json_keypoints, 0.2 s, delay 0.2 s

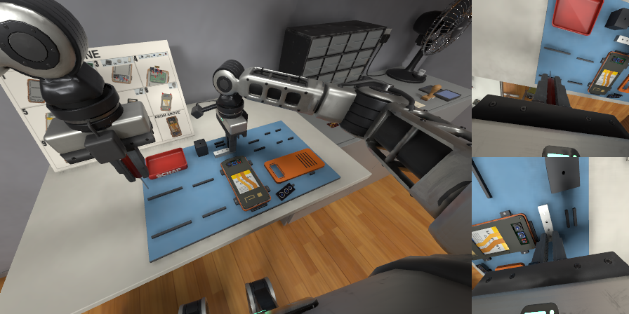R 494 -106 37, 0 0 -100, 99 15 0, 10. L 348 107 156, 0 0 -100, 16 -99 0, 12. Base. Head -15 47. Camera 117 -20 405, 65 -17 -74, -26 -97 0
{"right": {"points": [493.5, -105.6, 156.6, 479.1, -107.8, 36.5, 508.7, -103.2, 36.6]}, "left": {"points": [347.9, 106.7, 275.5, 350.8, 90.8, 155.6, 345.7, 122.5, 155.5]}, "base": [0.0, 0.0, 0.000], "head": [-0.260, 0.828]}

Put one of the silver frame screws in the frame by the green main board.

{"right": {"points": [493.5, -105.6, 156.1, 484.0, -107.1, 36.0, 503.8, -104.0, 36.1]}, "left": {"points": [347.9, 106.8, 275.6, 349.9, 96.8, 155.6, 346.7, 116.5, 155.6]}, "base": [-0.1, -0.1, 0.000], "head": [-0.262, 0.828]}
